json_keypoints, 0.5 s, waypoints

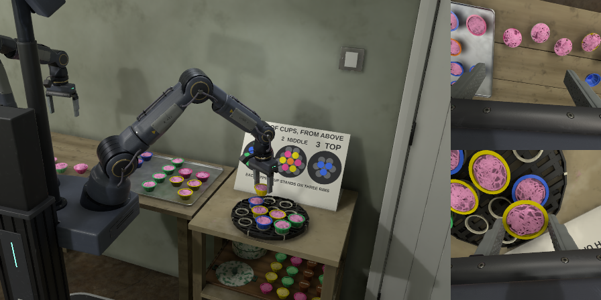R 376 -617 853, 7 -4 -100, 55 83 0, 59. L 410 251 1031, 0 0 -100, 0 100 0, 110. Base. Camera -1058 -902 1644, 87 27 -41, 30 -95 2
{"right": {"points": [367.8, -611.5, 972.6, 354.6, -649.5, 852.9, 398.1, -584.0, 853.2]}, "left": {"points": [410.6, 250.9, 1151.2, 410.4, 315.9, 1031.2, 410.4, 185.9, 1031.2]}, "base": [0.0, 0.0, 0.000]}

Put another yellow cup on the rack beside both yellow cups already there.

{"right": {"points": [352.7, -661.2, 954.0, 339.0, -698.3, 834.5, 383.0, -636.4, 834.4]}, "left": {"points": [410.5, 250.7, 1151.2, 410.4, 315.6, 1031.2, 410.4, 185.6, 1031.2]}}
